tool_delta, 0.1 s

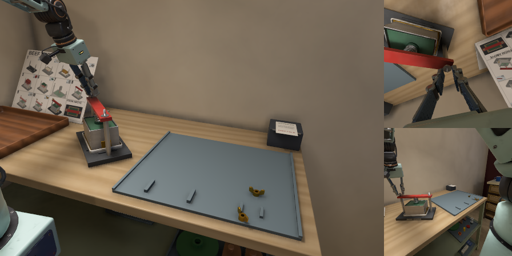R -357 254 887, 19 92 33, -87 0 49, 23. Base. Camera 440, 2 40 92, 100 -5 0

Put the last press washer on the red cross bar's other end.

R502500504500500500495 B500500500
